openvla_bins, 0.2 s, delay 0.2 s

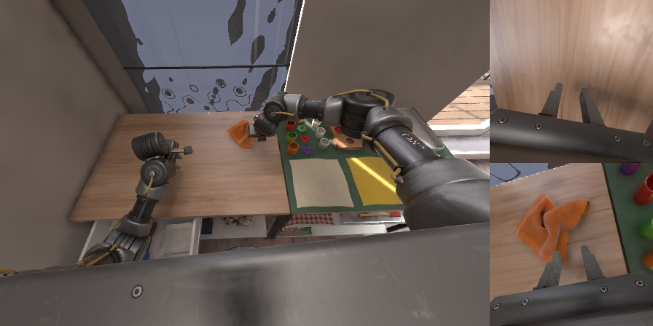R 63 -133 825, -6 3 100, 100 -5 6, 34. L -272 -3 709, 0 22 98, -11 97 -22, 31. Base. Head -6 57. Camera 1436, 0 -54 -84

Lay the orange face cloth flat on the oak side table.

116 135 135 123 138 142 80 128 128 128 128 128 128 72 128 128 128 128 128
